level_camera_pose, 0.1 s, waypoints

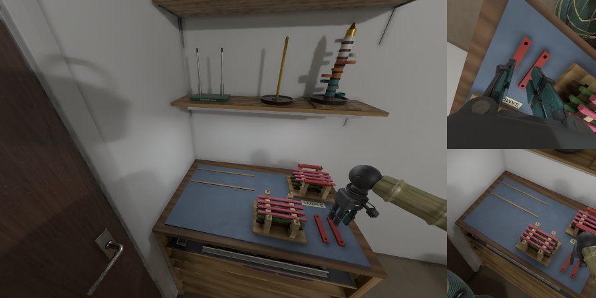R 499 585 403, 0 100 0, -100 0 -7, 33. Base. Camera 694, 0 51 86, 100 0 0
R625646351500600500400500493033 B500500500

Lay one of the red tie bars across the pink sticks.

R629652351500600499400500508033
